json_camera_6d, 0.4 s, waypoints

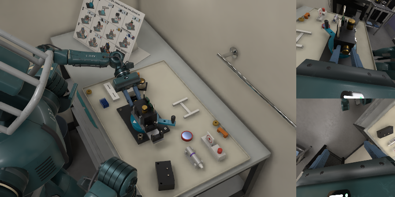R -59 296 779, 0 69 72, 12 -72 69, 110. L -52 14 1364, 42 88 -23, -88 34 -33, 32. Base. Camera 1935, 0 -69 -72
{"right": {"position": [-0.059, 0.296, 0.779], "rotation": [-0.992, -0.089, 0.084, 0.123, -0.717, 0.686], "gripper": 0.110}, "left": {"position": [-0.052, 0.014, 1.364], "rotation": [0.212, -0.341, -0.916, -0.883, 0.336, -0.329], "gripper": 0.032}, "base": [0.000, 0.000, 0.000]}

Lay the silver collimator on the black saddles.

{"right": {"position": [-0.059, 0.295, 0.779], "rotation": [-0.992, -0.088, 0.085, 0.123, -0.718, 0.686], "gripper": 0.110}, "left": {"position": [-0.061, -0.008, 1.363], "rotation": [0.205, -0.337, -0.919, -0.879, 0.349, -0.324], "gripper": 0.032}, "base": [0.000, 0.000, 0.000]}
